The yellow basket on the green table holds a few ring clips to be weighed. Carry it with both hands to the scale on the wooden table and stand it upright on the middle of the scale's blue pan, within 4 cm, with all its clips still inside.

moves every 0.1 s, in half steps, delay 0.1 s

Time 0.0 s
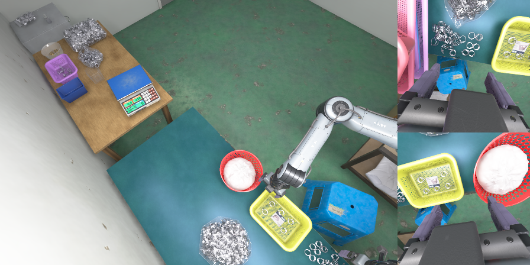C565 R577762293500600500436500577094e620666346 L659775210500600500436500577094e744752210

hold
B499495500
B498483501
B497468503
B496455504
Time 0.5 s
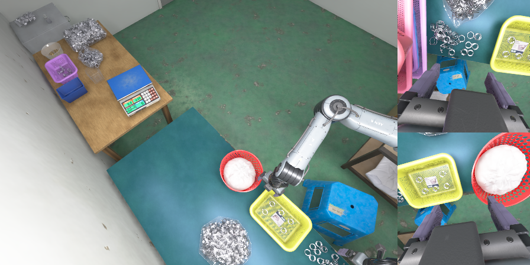C565 R573762298500600500436500577094e615666351 L656775215500600500436500577094e741752216

B495447505
B494446505
B495452504
B496463503
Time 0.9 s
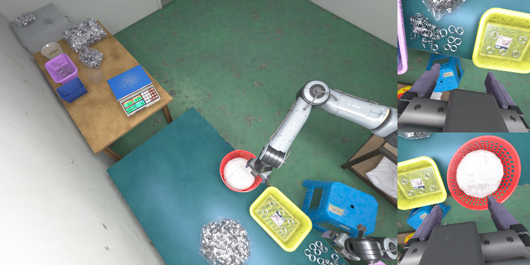C565 R559762316500600500435500576094e602666369 L643775234500600500435500576094e729752235

B497477502
hold
hold
hold
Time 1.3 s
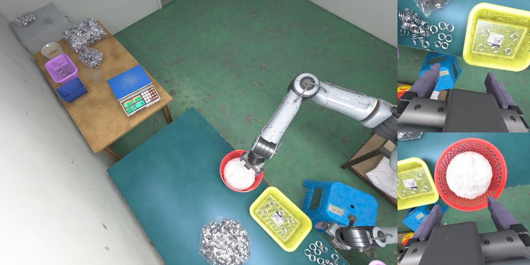C565 R556762320500600500435500576094e598666373 L641775238500600500435500576094e726752240

hold
hold
hold
hold
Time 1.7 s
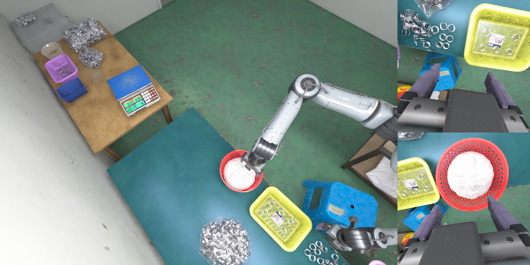C565 R556762319500600500435500576094e598666373 L641775238500600500435500576094e726752240

R523500488496500506491 L505502513496500506491
R549500476491500510487 L510504524491500510487
R571502467486500514500 L515518526486500514500
R579502460483498517483 L510532524483498517483
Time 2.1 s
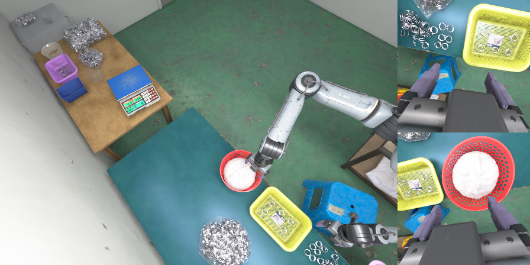C565 R565762315493600494435500576081e602669380 L642777242493600493435500576090e731753237

R582508456483498517500 L507542519484498519500
R581518459483500517495 L503546512484500519496
R574532459481500518500 L500548506484500519500
R568548464481498518496 L500550504486500519495
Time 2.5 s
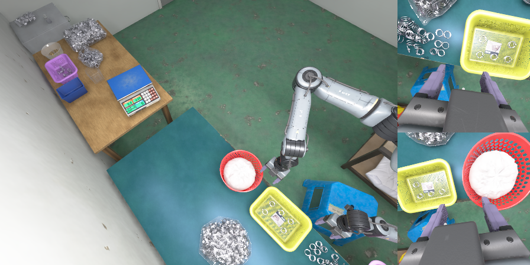C565 R583766306479596482434500575072e607672387 L643787245479596480434501575073e737753224

R555566469483498517500 L499550503485500517500
R540578475483498517496 L498550501483500517496
R523586482481500518500e503536497 L495548498484500519500
R512592491481500518496 L497548497486500519496
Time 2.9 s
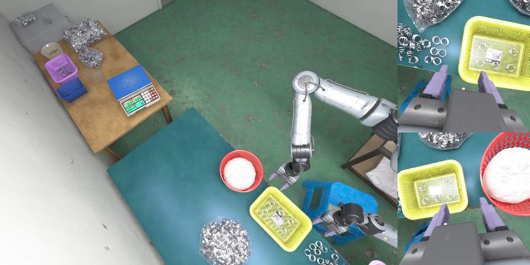C565 R592782299467589470434501575064e606678386 L643798245466589469434501575064e733747207

R503598497484498519500e492552480 L497550499486500519500
R497594499485498521500e491564471 L497550499486500519500
R497594497482498520500e493580460 L497548497483500517500
R499590496482498520500e499590455 L499548498485500517500
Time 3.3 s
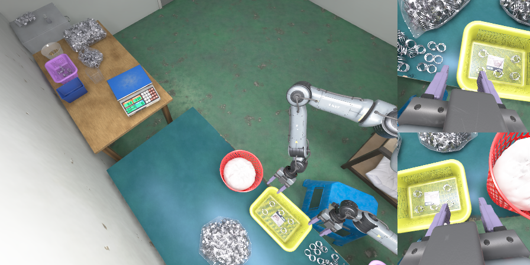C565 R593803298455579459434501575060e604692379 L642809245454578458433500574060e720738200

R499578498486498519500 L499540498487500516500
R501560497488498513500 L499530498489500511500
R497532499 L497516499
R498512501
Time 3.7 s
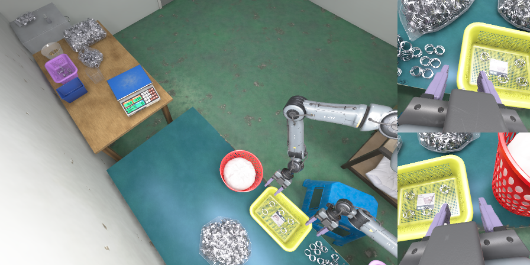C565 R593815298448571453433501574060e605705372 L642816244448571452433500574060e712735203

R499502498499500503500 L500500500500500500500
hold
hold
R486516491 L487514490
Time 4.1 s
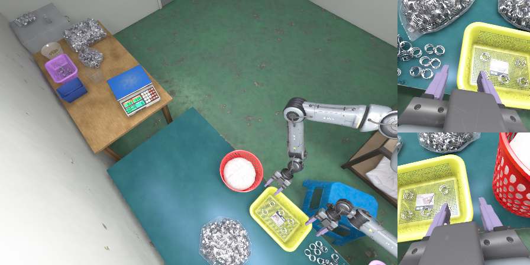C565 R593816298447570452433500574060e605706372 L642816244448571452433500574060e712735203

R473532476 L475532476
R466544464 L465544467
R462550464502500499494 L464550465500500500494
R467544470 L468544470
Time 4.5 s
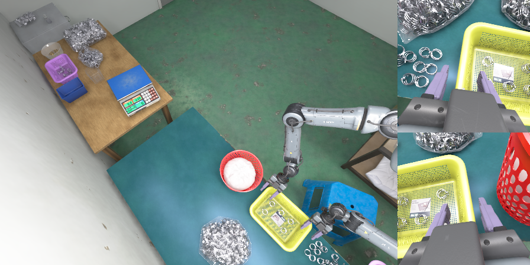C565 R586825291448571453433500574060e605712364 L635825237448571452433501574060e713738207

R473534476500500500486 L474534478502500499486
R483524485 L483522485
R490514491e497506482 L490514491
hold
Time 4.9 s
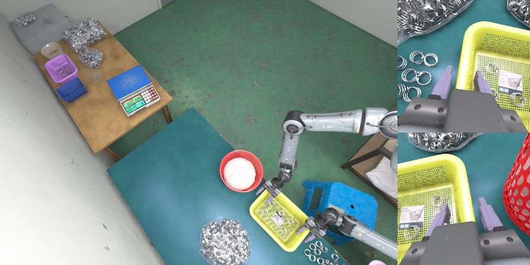C565 R582831288448571452433500574047e605716359 L630830234448571452433500574046e713740210

hold
hold
R501500502500500500460 L502500499500500500460
R500500500500500500460 L500500500501500502460
